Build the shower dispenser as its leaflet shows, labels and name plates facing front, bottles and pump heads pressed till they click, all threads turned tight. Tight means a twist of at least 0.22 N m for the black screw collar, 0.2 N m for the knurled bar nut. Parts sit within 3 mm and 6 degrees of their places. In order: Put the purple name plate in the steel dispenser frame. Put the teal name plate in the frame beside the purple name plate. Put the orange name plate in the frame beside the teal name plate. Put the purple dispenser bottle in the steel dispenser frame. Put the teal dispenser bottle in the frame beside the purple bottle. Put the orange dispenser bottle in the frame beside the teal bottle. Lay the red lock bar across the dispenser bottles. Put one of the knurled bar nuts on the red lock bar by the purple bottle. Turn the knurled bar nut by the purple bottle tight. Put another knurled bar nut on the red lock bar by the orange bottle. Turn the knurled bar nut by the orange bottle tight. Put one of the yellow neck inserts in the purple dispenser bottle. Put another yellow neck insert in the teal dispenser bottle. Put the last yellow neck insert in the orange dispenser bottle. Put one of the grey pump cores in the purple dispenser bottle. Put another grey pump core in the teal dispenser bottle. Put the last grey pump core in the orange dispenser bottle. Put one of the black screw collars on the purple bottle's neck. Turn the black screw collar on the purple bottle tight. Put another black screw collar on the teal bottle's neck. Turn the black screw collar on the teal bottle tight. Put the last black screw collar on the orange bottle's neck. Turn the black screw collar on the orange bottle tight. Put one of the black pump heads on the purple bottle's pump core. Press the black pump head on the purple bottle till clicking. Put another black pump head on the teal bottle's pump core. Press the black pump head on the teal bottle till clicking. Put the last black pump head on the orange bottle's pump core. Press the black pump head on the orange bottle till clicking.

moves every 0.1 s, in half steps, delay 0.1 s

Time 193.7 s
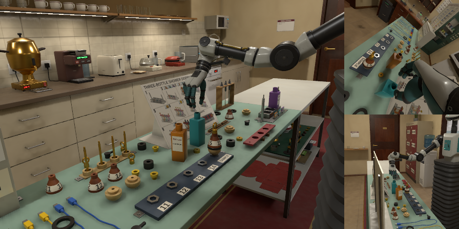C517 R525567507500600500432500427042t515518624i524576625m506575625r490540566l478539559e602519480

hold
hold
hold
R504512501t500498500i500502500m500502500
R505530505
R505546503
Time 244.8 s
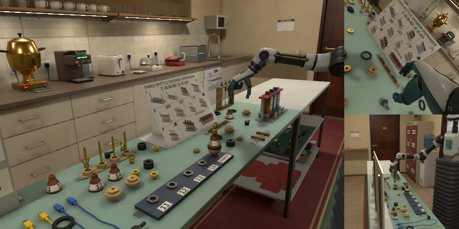C517 R573574554499600501401499516056t515511624i524582625m507583625r490540566l479539559e665529509

B500500576
B500500575
B501501572
B501501565
B500500556
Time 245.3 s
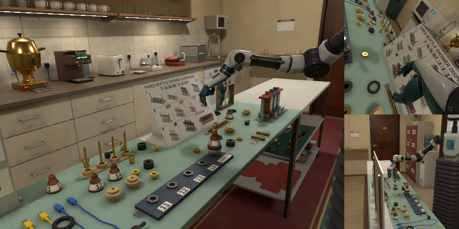C517 R537574524499600501401500489056t515511624i524582625m507583625r490540566l479539559e638529505

B500500542
B500500529
B500500513
hold
hold
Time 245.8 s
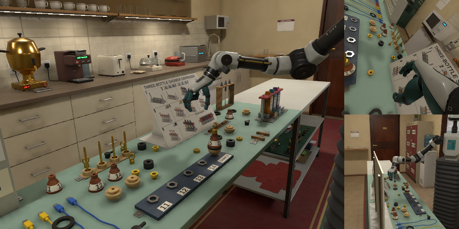C517 R527574512499600501402500480056t515511624i524582625m507583625r490540566l479539559e629529503

hold
hold
R499508484500496500500t500505500i500495500m500495500
R497522470500492500500
R492536453500486500500t500505500i500495500m500495500
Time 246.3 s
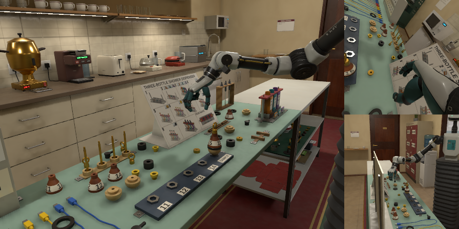C517 R527576510499600501402500478049t515515624i524578625m507579625r490540566l479539559e628531501

R490544441500480500500i500499500m500499500
R488554429500476500500t501513498i500494499m500494498r500500498l500500499
R490560425500472500500t500504500i500497500m500497500r500500499l500499500
R488562427500472500500t501513498i500492499m500493499r500500498l500500498
R492562437500474500500t499495501i500502500m500501501r500500501l500500501
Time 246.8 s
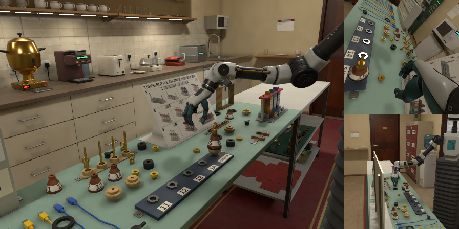C517 R524589496500600500408500460035t516523624i523573625m507574624r490540565l479539559e622537487

R495558454500480500500
R497554470500484500500i500504501
R498544488
R501532496500496500500
R502516498
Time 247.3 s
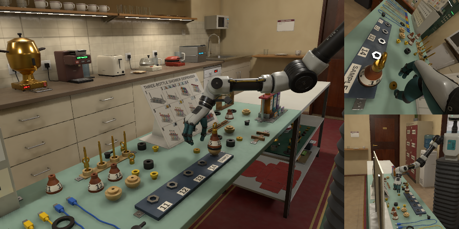C517 R523604488500600500415500448041t515519624i524575626m507575625r490540566l478539560e617538480

hold
hold
hold
R504496499
hold
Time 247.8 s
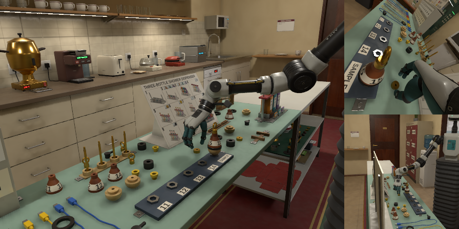C517 R522604487500600500415500448041t515519624i524575626m507575625r490540566l478539560e616538480

hold
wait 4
R502512500
R502528500
R502534498
R502526498
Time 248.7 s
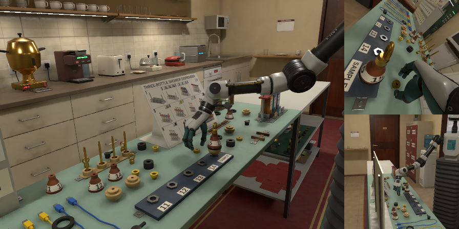C517 R523609488500600500415500448041t515519624i524575626m507575625r490540566l478539560e614537478

R502514498
hold
Ri500501500
Rt501500500
hold
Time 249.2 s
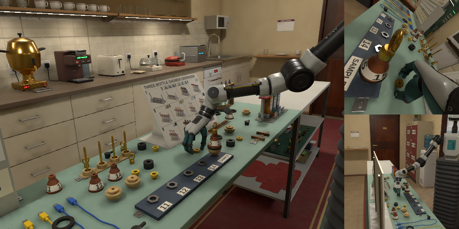C517 R522611488500600500415500448041t515519624i524575625m507575625r490540566l478539560e613537478

R504498497t501499500
R504496497
R504494499
hold
hold
R502496498
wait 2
Rt500505500i500495500m500495500
hold
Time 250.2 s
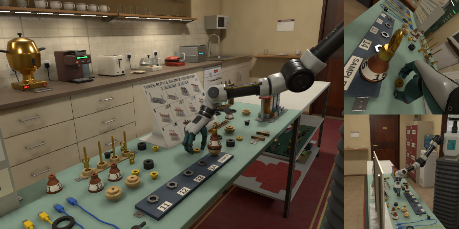C517 R523611488500600500415500448042t515518624i524575625m507575625r490540566l478539560e613537478

Ri500495500m500495500
Rt500504500i500495500m500495500
Ri500495500m500495500
Rt499504500i500495500m500495500
Rt499504500i500494500m500495500
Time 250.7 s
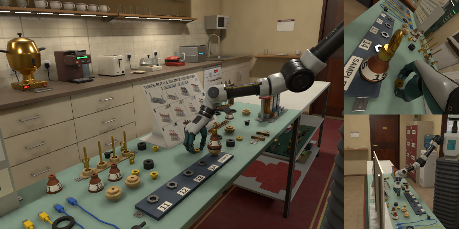C517 R523611488500600500415500448026t516525624i524566626m507566625r490540566l478539560e613537478

Rt500504500i500494500m500495500
Rt500504500i500496500m500495500
Rt500502500m500499500
Rt501508498i499495498m500498498r500500499l501500499
Rt502515496i499493497m499495497r500500497l501500497
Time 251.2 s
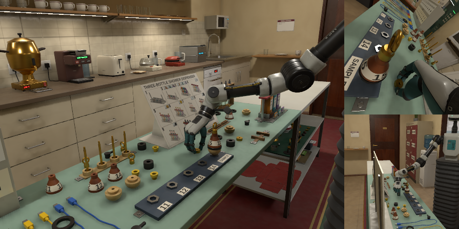C517 R523611488500600500415500448020t515527625i524562626m507562625r490540566l479539560e613537478

R504492497t501513497
R502474498t501513497i499492498r500500497l501500497
R502452498r500500497l501500497
R502426500
R503406504500502500500t502512497r500500497l500500498
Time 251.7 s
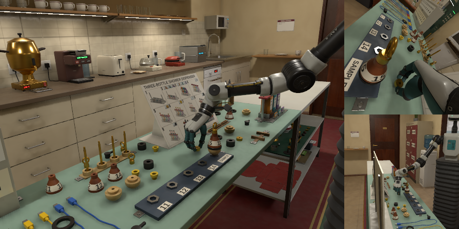C517 R523605488500600500415500448018t514528624i524562626m506561625r490540561l479539555e617538480

R502392512500504500500t502513496i498491497m500495498l500500498
R504388522500506500500t502515496i498490497m500494498r500501497
R504390536500508500500t503517495m500493498l500501498
R504394548500508500500i498489497
R505408554500508498500r499501499
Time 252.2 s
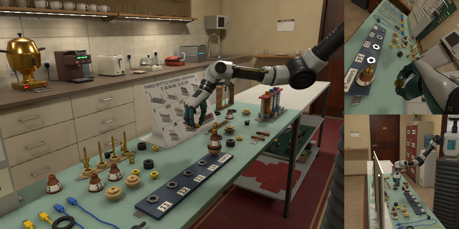C517 R523580494500600501412500452018t515529624i524562626m506561625r490541558l479540552e621534492

R504418552500506500500t502512497i498491497m500496498r499501499l500501499
R503436542500504500500
R503448532500504500500r500501499l500501499
R503468518m500496499
hold
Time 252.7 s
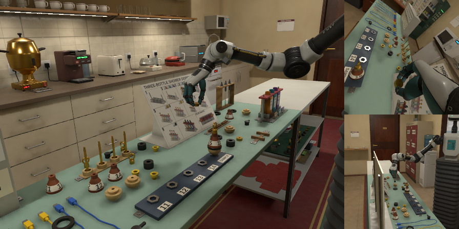C517 R523563505500600501410500456018t515528624i524562626m506560625r490542556l478541551e622526501

hold
hold
hold
hold
B500499498
B499494490
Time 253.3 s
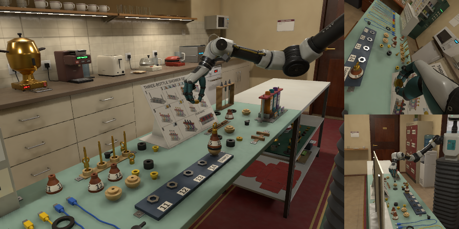C517 R524563506500600501410500457018t515528624i524562626m506561625r490542556l478541551e622526502

B498487478
B496480466
R503498506498500500500 B495474455
B493469445
B492464435
